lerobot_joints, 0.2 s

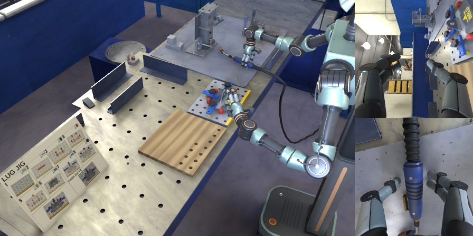R joints 38 25 52 19 -92 -91, 577 -467 22, 0 0 -100, 25 97 0, 55, tips 0 -37 146, 12 35 146, -12 35 147. L joints -15 43 116 125 -32 -85, 501 201 255, 65 -76 2, 5 2 -100, 55, tips 0 37 145, 12 -35 146, -12 -35 146. Torso joints 927. Base. Camera 140 1444 1283, 34 -66 -67, -90 -43 -3
{"right_j1.pos": 37.8, "right_j2.pos": 25.1, "right_j3.pos": 51.9, "right_j4.pos": 19.5, "right_j5.pos": -92.2, "right_j6.pos": -90.5, "right_grip.pos": 43, "right_thumb_x.pos": 0.0, "right_thumb_y.pos": -36.7, "right_thumb_z.pos": 145.7, "right_index_x.pos": 11.5, "right_index_y.pos": 35.2, "right_index_z.pos": 146.5, "right_middle_x.pos": -11.5, "right_middle_y.pos": 35.1, "right_middle_z.pos": 146.6, "left_j1.pos": -15.1, "left_j2.pos": 42.6, "left_j3.pos": 116.4, "left_j4.pos": 125.3, "left_j5.pos": -31.7, "left_j6.pos": -85.5, "left_grip.pos": 44, "left_thumb_x.pos": 0.0, "left_thumb_y.pos": 36.7, "left_thumb_z.pos": 145.4, "left_index_x.pos": 11.5, "left_index_y.pos": -35.5, "left_index_z.pos": 146.3, "left_middle_x.pos": -11.5, "left_middle_y.pos": -35.5, "left_middle_z.pos": 146.3, "t1.pos": 927.2, "forward.pos": 0.0, "left.pos": 0.0, "turn_left.pos": 0.0}

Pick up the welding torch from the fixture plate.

{"right_j1.pos": 37.8, "right_j2.pos": 24.9, "right_j3.pos": 50.8, "right_j4.pos": 19.3, "right_j5.pos": -91.1, "right_j6.pos": -90.7, "right_grip.pos": 44, "right_thumb_x.pos": 0.0, "right_thumb_y.pos": -36.9, "right_thumb_z.pos": 145.8, "right_index_x.pos": 11.5, "right_index_y.pos": 35.5, "right_index_z.pos": 146.5, "right_middle_x.pos": -11.5, "right_middle_y.pos": 35.5, "right_middle_z.pos": 146.6, "left_j1.pos": -15.1, "left_j2.pos": 42.7, "left_j3.pos": 116.4, "left_j4.pos": 125.1, "left_j5.pos": -31.7, "left_j6.pos": -85.3, "left_grip.pos": 44, "left_thumb_x.pos": 0.0, "left_thumb_y.pos": 36.7, "left_thumb_z.pos": 145.4, "left_index_x.pos": 11.5, "left_index_y.pos": -35.8, "left_index_z.pos": 146.3, "left_middle_x.pos": -11.5, "left_middle_y.pos": -35.8, "left_middle_z.pos": 146.3, "t1.pos": 927.2, "forward.pos": 0.0, "left.pos": 0.0, "turn_left.pos": 0.0}
